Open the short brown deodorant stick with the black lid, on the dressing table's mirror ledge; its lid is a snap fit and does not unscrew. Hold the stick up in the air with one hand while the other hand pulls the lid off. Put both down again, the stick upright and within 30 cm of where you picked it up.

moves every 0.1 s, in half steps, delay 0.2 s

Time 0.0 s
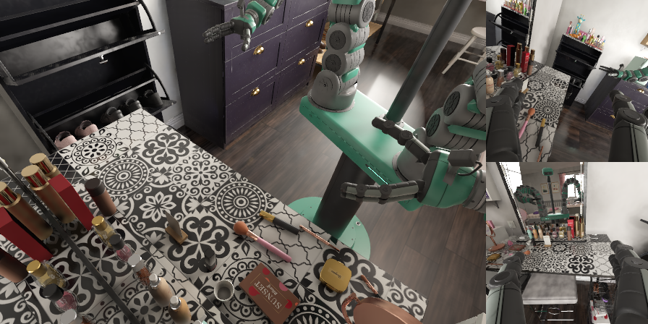C547 R485596469450516415414503551126t500425646i512574647m488574647e545528521 L553582328418515555549468581126t500575645i512426647m488426647e661540311

hold
R490500494t500506500i500494500m500494500
R475502484t500512500i500489500m500489500
R456506468501500498500t500511500i500489500m500489500
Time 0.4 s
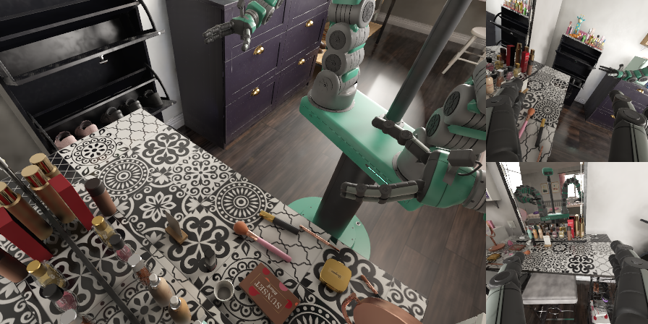C547 R485596469450516415414503551126t500425646i512573647m488573647e545528521 L553582328418515555549468581126t500575645i512426647m488426647e661540311

R441512455503500500500t500509499i500490499m500490499
R429516442503500500500t500507500i500489500m500489500e446516477
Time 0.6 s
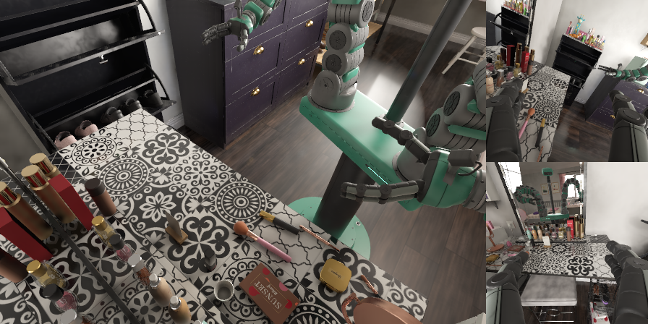C547 R483596468450516415414503551119t500431646i512568647m488568647e544528521 L553582328418515555549468581126t500575645i512426647m488426647e661540311

R422520431504498498500t500506500i500489500m500489500
R420526424t500506500i500488500m500488500
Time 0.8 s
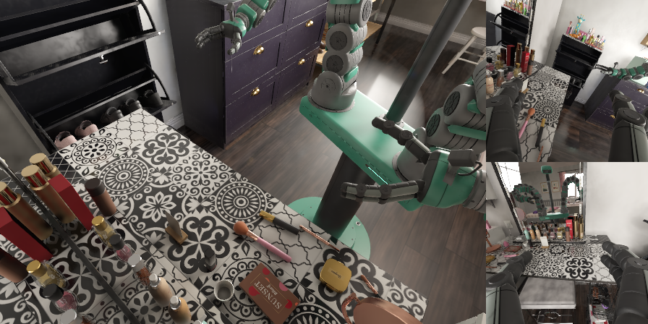C547 R475598462451516415414503551103t500439646i512559647m488559647e540530520 L553582328418515555549468581126t500575645i512426647m488426647e661540311

R423528421503500500500t500506500i500489500m500489500
R428534418504502498500t500507500i500490500m500490500e432532463
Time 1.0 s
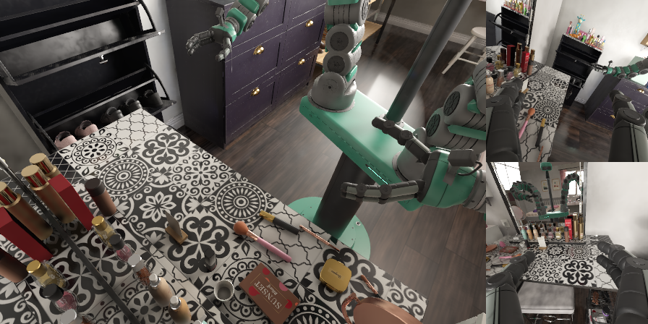C547 R467600454452518414413503549093t500443646i512552647m488552647e533532517 L553582328418515555549468581126t500575645i512426647m488426647e661540311

R431538415504502498500t500508500i500495500m500495500e431532455
R433540415t500509500i500496500m500496500e431534452
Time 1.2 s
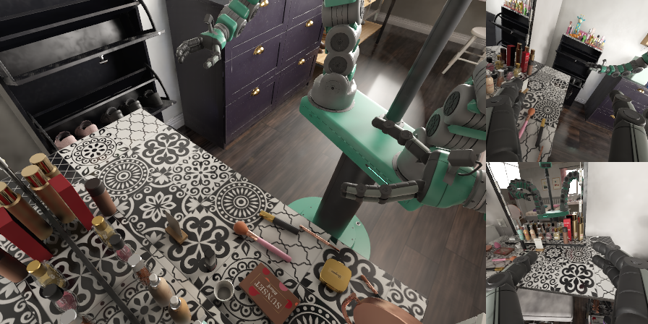C547 R461602448452518414413503549085t500445646i512547647m488547647e525535515 L553582328418515555549468581126t500575645i512426647m488426647e661540311

R436540414504500501500t500509500e432538450
R442546411506500500500t500510500i500489499m500489499e435540447
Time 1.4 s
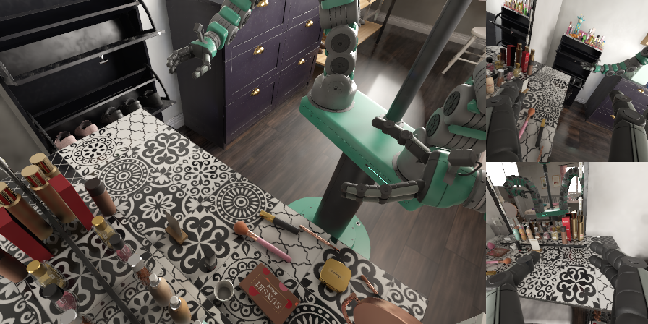C547 R452607437453520414413503549074t500451646i512542647m488542647e518538510 L553582328418515555549468581126t500575645i512426647m488426647e661540311

R447548408t500498500i500499500m500499500e437542441
R449548409504502498500t500500499
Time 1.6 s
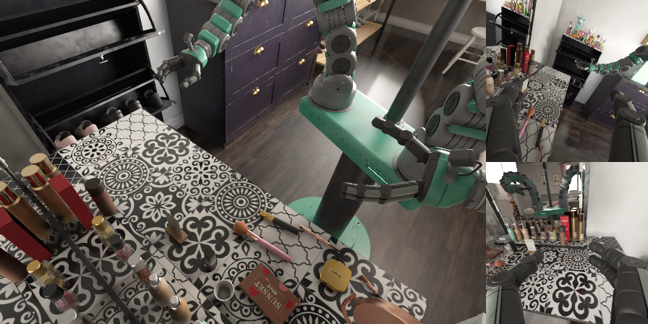C547 R445611428453521414412502548067t500457646i512541647m488541647e510542505 L553582328418515555548468581126t500575645i512426647m488426647e661540311

R451552409504500498500
R456554407t500502500
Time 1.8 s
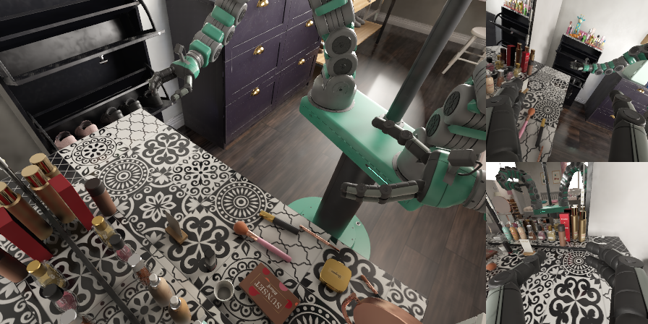C547 R440616419453522414412502548062t500457646i512537647m488537647e503547498 L553582328418515555548468581126t500575645i512426647m488426647e661540311

R461556407504500498500
R463558408
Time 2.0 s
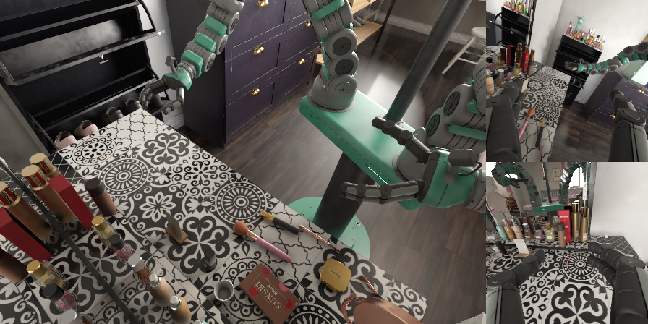C547 R435621409454523414412502547065t500458645i512540647m488540647e497551491 L553582328418515555548468581126t500575645i512426647m488426647e661540311

R464556406504500501500
R467560406506500500500e461548407
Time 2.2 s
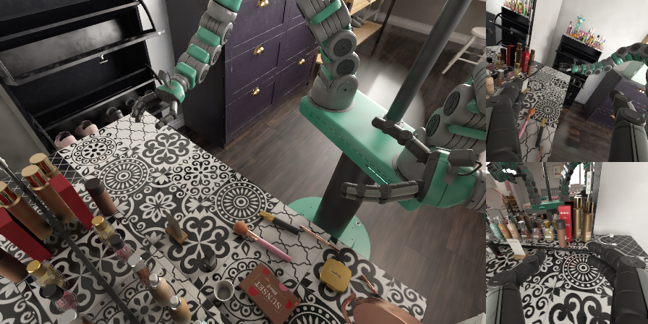C547 R431627399455525414412502547064t500458646i512540647m488540647e491556484 L553582328418515555548468581126t500575645i512426647m488426647e661540311

R468560408e467548403
R474556413503502500500
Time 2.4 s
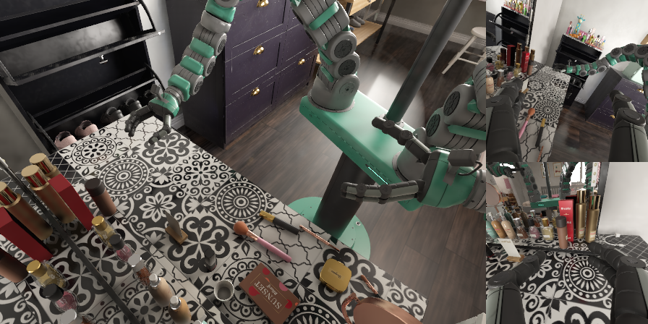C547 R428632392455526414411501546064t500459646i512540647m488540647e486562475 L553582328418515555548468581126t500575645i512426647m488426647e661540311

R481554424504502498500
R483540443
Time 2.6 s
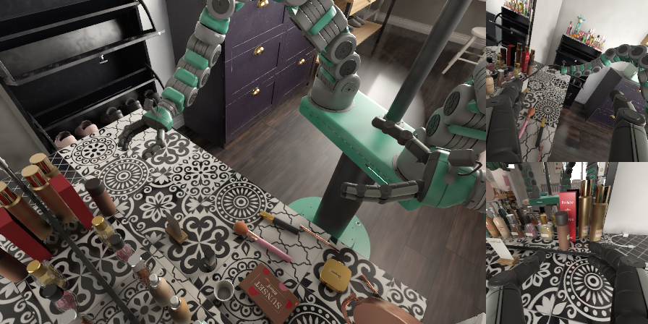C547 R424639380456527414411501546064t500459646i512540647m488540647e483566465 L553582328418515555548468581126t500575645i512426647m488426647e661540311

R488530461503500500500
R495520478
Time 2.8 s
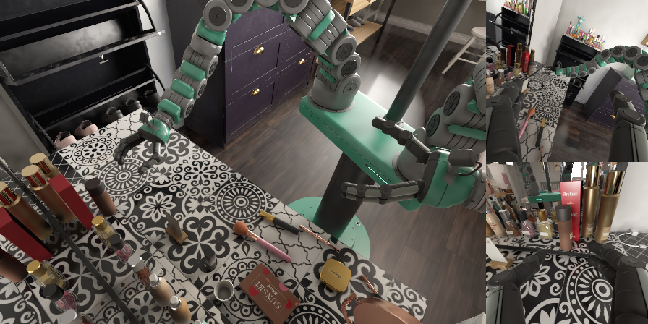C547 R422644373456528415411501546064t500459646i512540647m488540647e480571457 L553582328418515555548468581126t500575645i512426647m488426647e661540311

hold
hold
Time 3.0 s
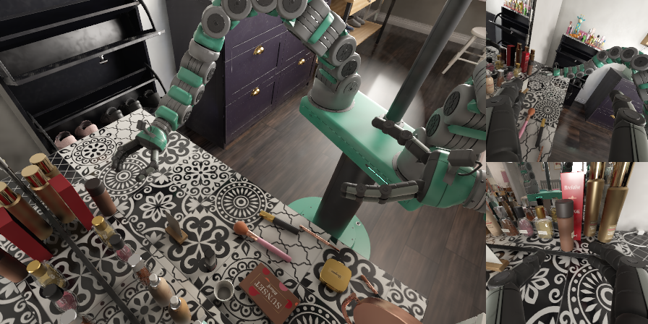C547 R421647369456529415411500546064t500459646i512540647m488540647e479574452 L553582328418515555549468581126t500575645i512426647m488426647e661540311

hold
hold
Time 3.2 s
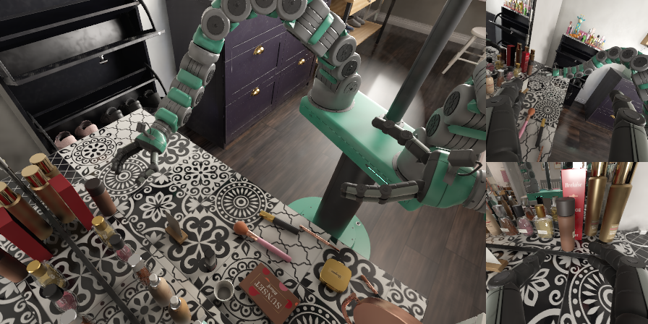C547 R421647368456529415411500546064t500459646i512540647m488540647e479575451 L553582328418515555549468581126t500575645i512426647m488426647e661540311

R493502484t500503500i500497500m500497500
R483506467t500505500i500495500m500495500
R473510445t500505500
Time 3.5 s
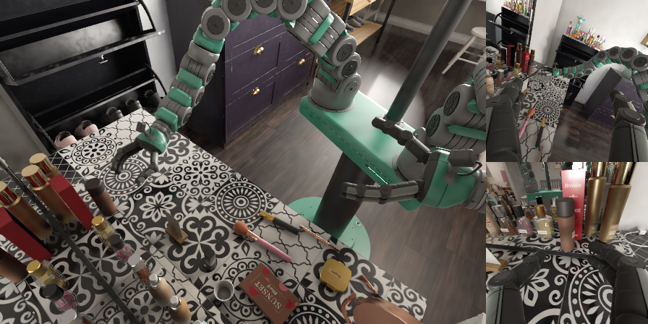C547 R421647369456529415411500546064t500459646i512540647m488540647e479575451 L553582328418515555549468581126t500575645i512426647m488426647e661540311

R466512435t500505499i500496499m500496499
R469516434t500519495i500485497m500485497
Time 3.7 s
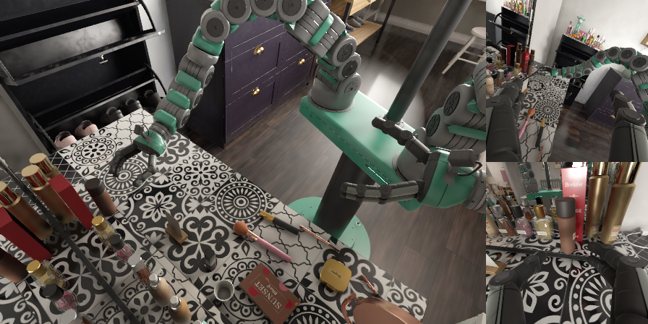C547 R420648365456529415411500546060t500461646i512538647m488538647e478576448 L553582328418515555549468581126t500575645i512426647m488426647e661540311

R473516445t500507499i500495499m500495499
R482512459t500497501i500502501m500502501
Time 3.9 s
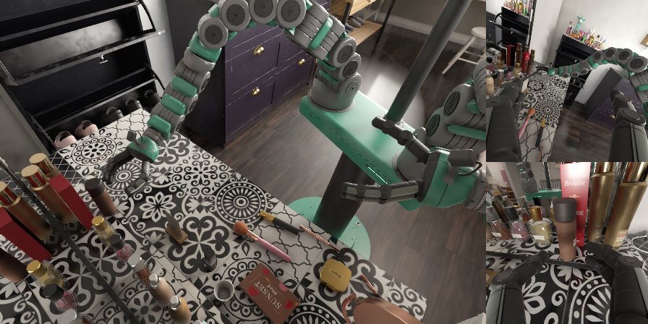C547 R416649359456529415411500546054t500464646i512535647m488535647e477578441 L553582328418515555548468581126t500575645i512426647m488426647e661540311

R486508473
R492504485
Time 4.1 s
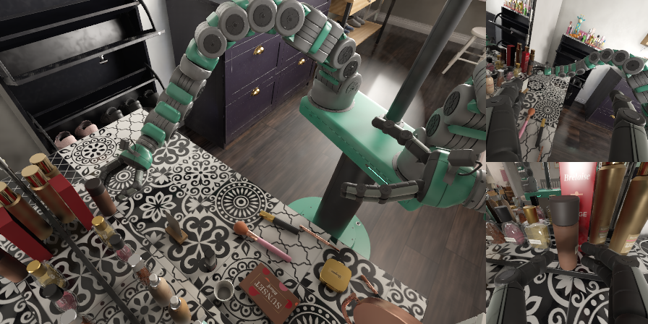C547 R413651353457530415411500546036t500474643i512527645m488527645e476581436 L553582328418515555548468581126t500575645i512426647m488426647e661540311

R498504496
hold
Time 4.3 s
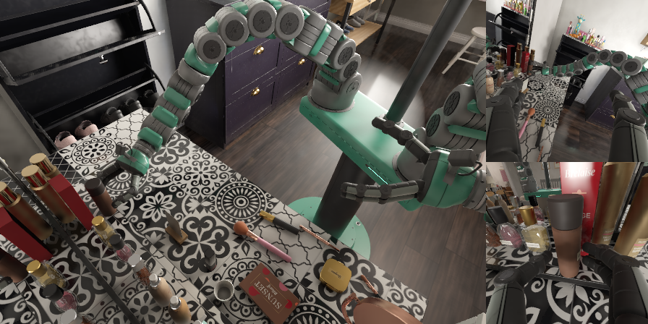C547 R412651349456529415411500546047t500468645i512532646m488532646e476583433 L553582328418515555549468581126t500575645i512426647m488426647e661540311

Rt500499500
hold
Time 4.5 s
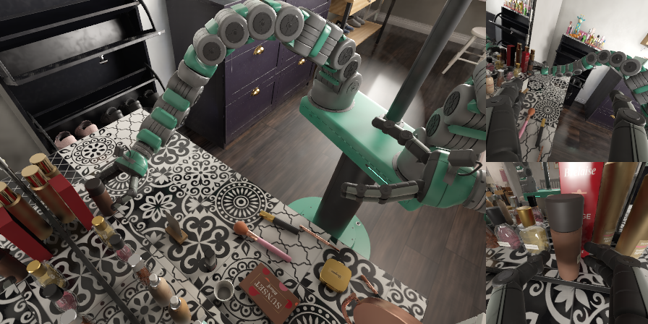C547 R411651349456529415411500546050t500466645i512533647m488533647e476583432 L553582328418515555549468581126t500575645i512426647m488426647e661540311

hold
Rt500505500i500495500m500495500
hold
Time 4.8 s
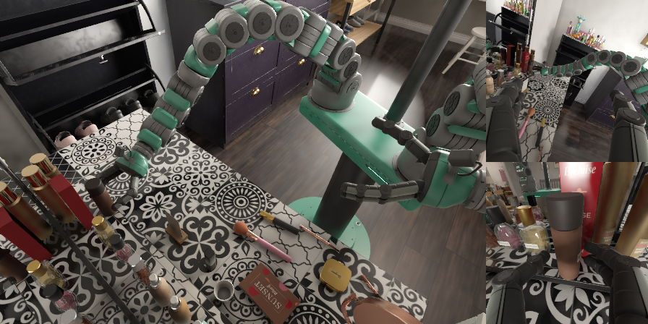C547 R411652349456529415411500546051t500465645i512534647m488534647e476583432 L553582328418515555549468581126t500575645i512426647m488426647e661540311

Rt500505500i500495500m500495500
Rt500505500i500495500m500495500
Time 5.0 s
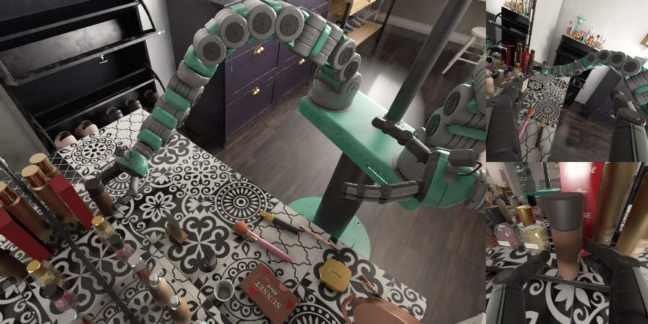C547 R411652349456529415411500546048t500467646i512532647m488532647e476583432 L553582328418515555549468581126t500575645i512426647m488426647e661540311

Rt500505500i500495500m500495500
Rt500505500i500494500m500494500
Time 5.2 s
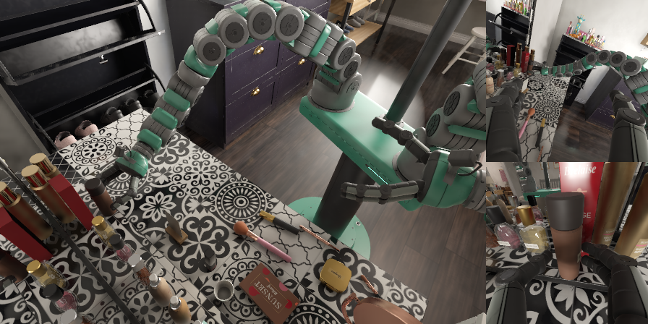C547 R411652349456529415411500546042t500470646i512529647m488529647e476584432 L553582328418515555549468581126t500575645i512426647m488426647e661540311

Rt500505500i500494500m500495500
Rt500501500i500499500m500499500
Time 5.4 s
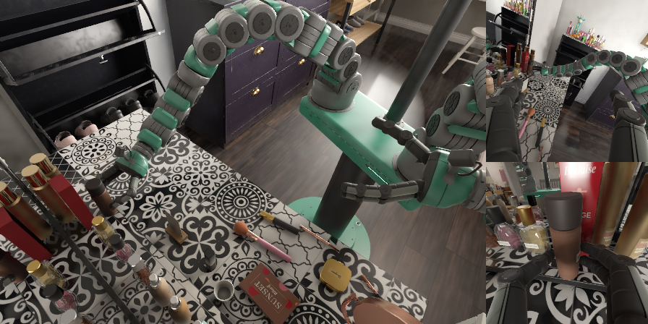C547 R411652349456529415411500546036t500473646i512526647m488526647e476584432 L553582328418515555549468581126t500575645i512426647m488426647e661540311

Rt500505499i500496499m500497499
Rt500510497i500493498m500493498
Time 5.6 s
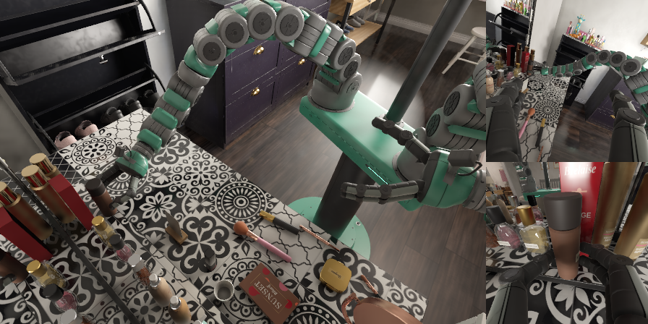C547 R411652349456529415411500546034t500473646i512525647m488525647e476584432 L553582328418515555549468581126t500575645i512426647m488426647e661540311

Rt500513496i500490497m500491497
hold
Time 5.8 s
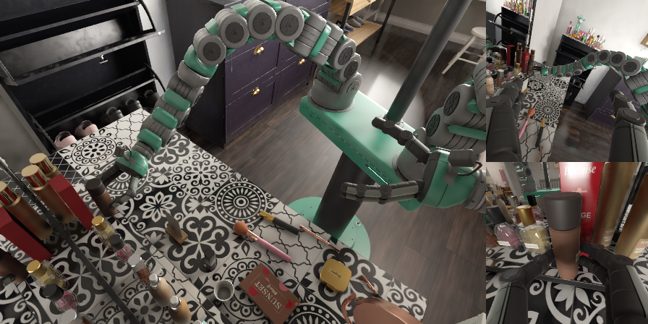C547 R411652349456529415411500546034t500474646i512525647m488525647e476583432 L553582328418515555549468581126t500575645i512426647m488426647e661540311

Rt500513496i500489497m500490497
hold
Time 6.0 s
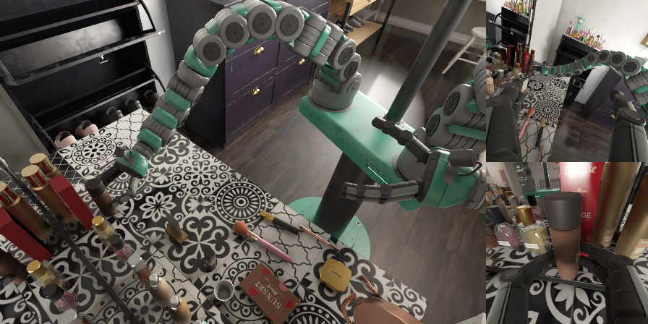C547 R411652349456529415411500546032t500475646i512525647m488524647e476584432 L553582328418515555549468581126t500575645i512426647m488426647e661540311

hold
R500494500i500490497 L482496503497500497500t500494500i500506500m500506500
R499486502 L462492505494502495500t500489500i500511500m500511500
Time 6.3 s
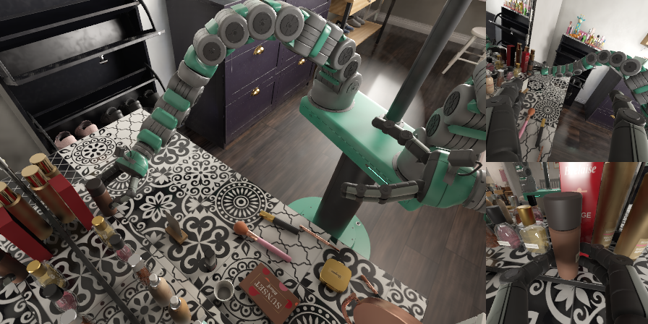C547 R411652349456529415411500546032t500475646i512524647m488524646e476584432 L553582328418515555549468581126t500575645i512426647m488426647e661540311

R502476504 L437488509491504492500t500488500i500512500m500512500
R504470508 L419486512488504492500t500490500i500511500m500511500
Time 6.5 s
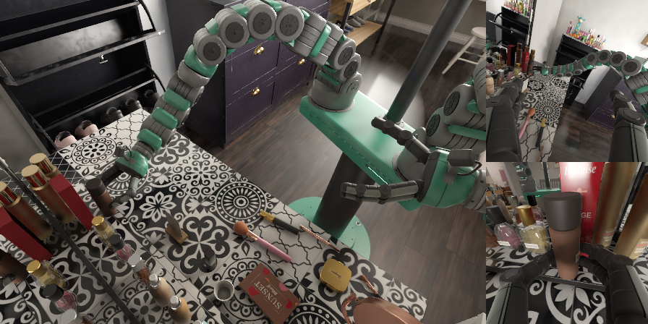C547 R411651349456529415411500546032t500475646i512524647m488524646e476583432 L552582328418516555548468582126t500574646i512427647m488427647e660540311

R507464514 L402486519485506490500t500493500i500511500m500511500
R510462516500496500500 L393490524483506489500t500495500i500511500m500511500
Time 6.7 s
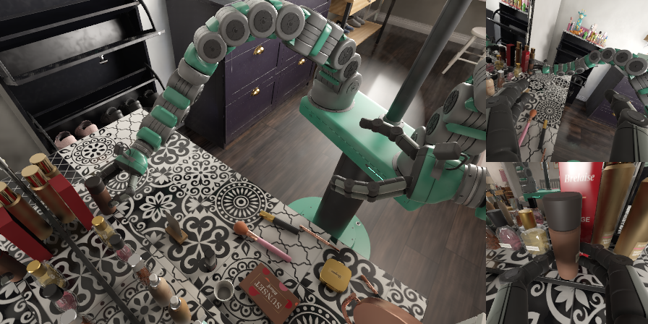C547 R411649349456529415411500546032t500475646i512524647m488524646e476581433 L546580328419520556549469582112t500565646i512436647m488436647e654536311

R514464520500492500500 L387494528483506489500t500495500i500511500m500511500
R516470524500490500500 L388498530483504489500t500494500i500511500m500511500
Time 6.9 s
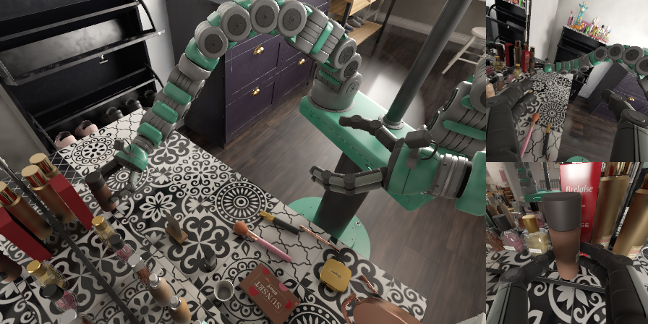C547 R412646350456529415411500546032t500475646i512524647m488524646e477578434 L536579330422526556550472582100t500560646i512442647m488442647e644532311

R521476525500488500500 L389502532482504487500t500492500i500511500m500511500
R523480525500486500500 L391504536482504487500t500492500i500504500m500504500
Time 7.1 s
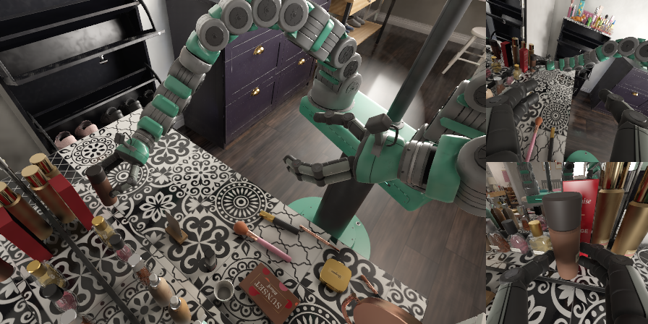C547 R413643352457529414411500545032t500475646i512524647m488524646e478575437 L528578332424532557551474582093t500558646i512448647m488448647e631527312

R525482526500484500500 L390508537482504487500t500491500i500504500m500504500
R525484526500484500500 L393512540480506486500t500491500
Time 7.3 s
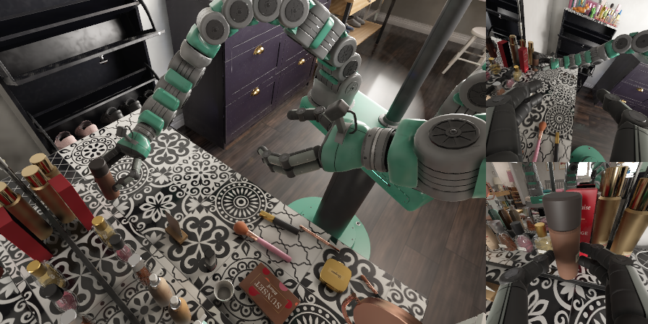C547 R416639355461529413409500541032t500475646i512524647m488524646e478572440 L513578336428541556552478583080t500553646i512456647m488456647e618523315

R525488524500484500500 L393518540480506486500t500498500i500505500m500505500
R526490522498484499500 L393520543479506488500t500482497i500518497m500518497
